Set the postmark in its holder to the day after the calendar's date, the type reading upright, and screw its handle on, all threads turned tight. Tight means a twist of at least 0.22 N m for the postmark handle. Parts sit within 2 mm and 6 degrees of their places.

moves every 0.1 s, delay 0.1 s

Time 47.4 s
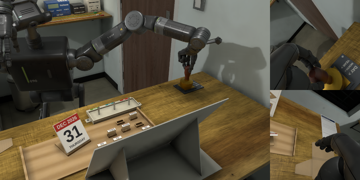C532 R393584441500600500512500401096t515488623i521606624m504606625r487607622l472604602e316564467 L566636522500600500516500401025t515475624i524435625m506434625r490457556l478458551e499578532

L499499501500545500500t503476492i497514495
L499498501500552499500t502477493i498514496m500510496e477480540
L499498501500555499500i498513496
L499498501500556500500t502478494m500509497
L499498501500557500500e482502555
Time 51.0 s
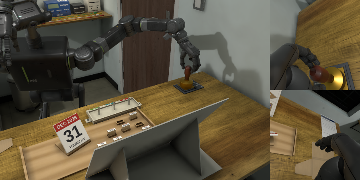C532 R393583441500600500512500401096t515488623i521606624m504606625r487607622l472604602e316564467 L566636522500600501415500553041t515481625i523424625m507426625r490459559l478460554e486592585

L499499498499448500500r500501504l500499503e500469475
L499499499499446500500r500501503l501500502e511484473
L500499499499446500500t500499500r500500502l501500501
L500498500500446500500r500500502l501500501
L499498500500446500500l500501501
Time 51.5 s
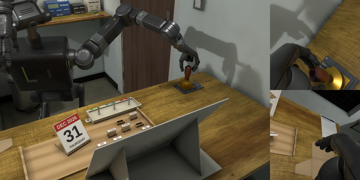C532 R394583441500600500512500401096t515488623i521606624m504606625r487607622l472604602e316564467 L567636522500600499406500467040t515481625i523426626m507426625r490460565l479460558e489580570

L498499500500446500500l500501501
L499499500500446500500
L499499501500448500500e520503450
L499499501500448500500
L498499501500448501500e515507446
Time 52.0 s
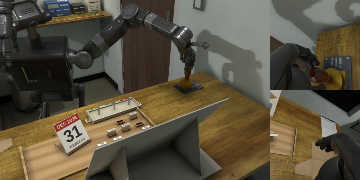C532 R394584441500600500512500401096t515488623i521606624m504606625r487607622l472604602e316564467 L567636522500600500468500405040t515481625i523426626m507426625r490460566l478461559e498579546

L499500501499449501500e512510442
L499498500500464500500
L499498500500483499500
hold
hold
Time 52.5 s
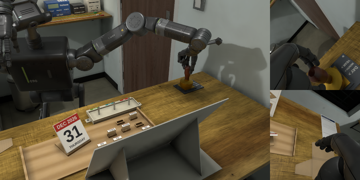C532 R394584440500600500512500401096t515488623i521606624m504606625r487607622l472604602e316564467 L566636521500600500528500404040t515481625i523426626m507426625r490460566l478461559e502582531

hold
L499499501500501500500t500495500i500506500m500504501
L499499500500502500500t500490500i500511500m500510501
L499499501500506500500i500506500m500509500
L499498501500511500500t500494499i500503499m499502499r500500499
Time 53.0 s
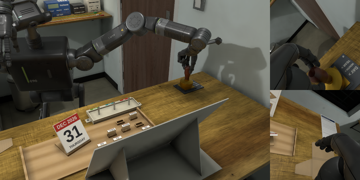C532 R394584441500600500512500401096t515488623i521606624m504606625r487607622l472604602e316564467 L566636521500600500526500403029t515475625i524432626m507431626r490460566l478461559e502581531

L499499501500523500500t501487496i499506498m499504497r500500497l501500498
L499499501500534500500t501485495i499507497m500505497e485480522
L498498501500545500500t500486496i499507498r500500497l501499497
L498498502500552500500t500485496i499508498m500507498r500500497
L498498502500556499500t500484496r500500497l501500498
